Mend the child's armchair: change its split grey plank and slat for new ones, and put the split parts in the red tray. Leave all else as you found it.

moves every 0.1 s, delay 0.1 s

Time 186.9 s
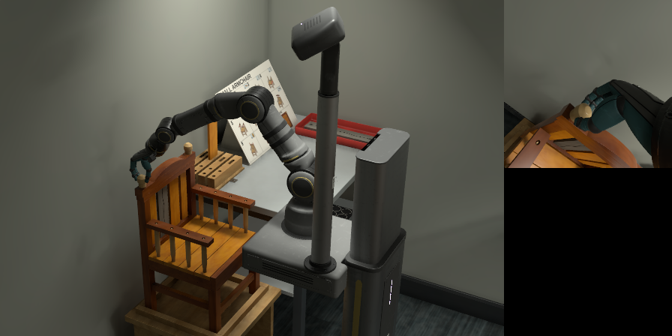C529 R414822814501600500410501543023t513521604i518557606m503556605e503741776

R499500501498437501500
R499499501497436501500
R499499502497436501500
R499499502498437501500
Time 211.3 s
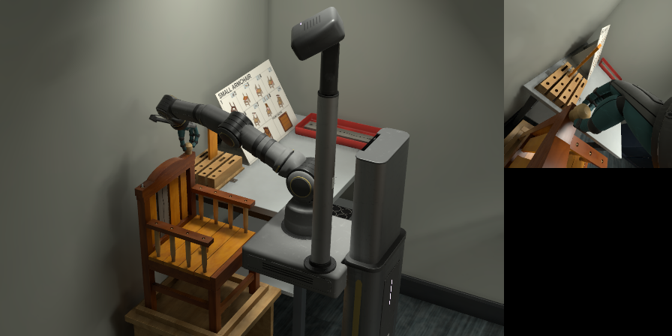C529 R446822872501600501554499584026t513519605i517558606m503556605e489769793

R500500501500469500500t500509498i500494498m500499499
R500500500500463500500t501517496i499490497m500498498
R500499500500463500500t500512498i499493499m500499499
R501499500500474500500t500513497i500492498m500497499
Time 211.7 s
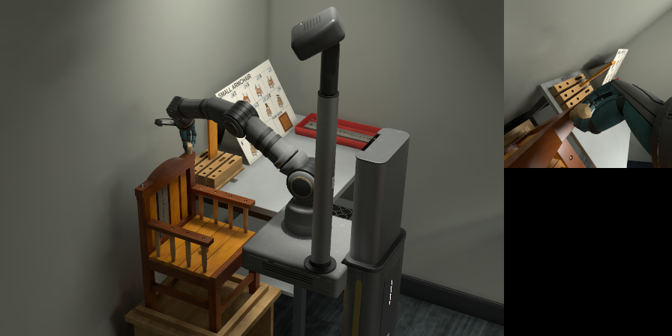C529 R446822872501600501519499598023t513521604i518557605m503555605e492758788

R501499501500487500500t500514497i500490498
Rt500516496i500488497m501495498
Rt500516495
Rt500517495
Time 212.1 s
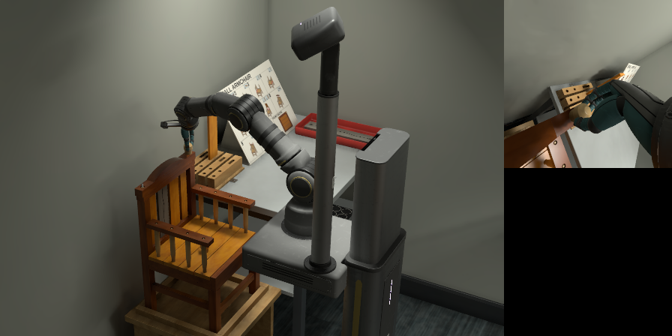C529 R446822872501600501502499600023t513521605i519557605m503555605e496753788

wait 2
Rt501518494i498488496m500495498
R501499501
Rt501519494i499487496
hold
Rt501521494m500494498
Rt501521493i499486496
hold
R501499501500489500500t501519494i498488496m501496498
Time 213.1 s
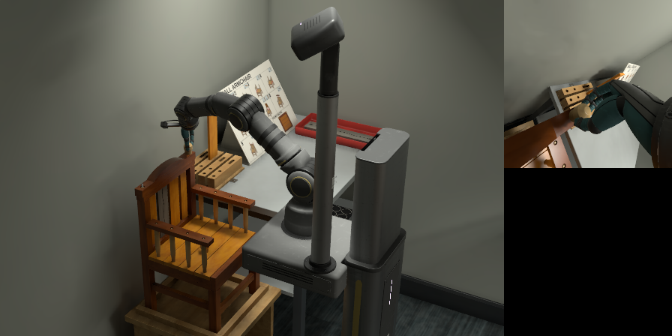C529 R446822872500600501502499600022t513521604i519556605m503554605e496753788

R501500501499470500500t501517496i498489497
R501501501499452500500t501515496i499490497m500497499
R501501501499443500500i499491497m500497499
R501501501500441500500t499514496
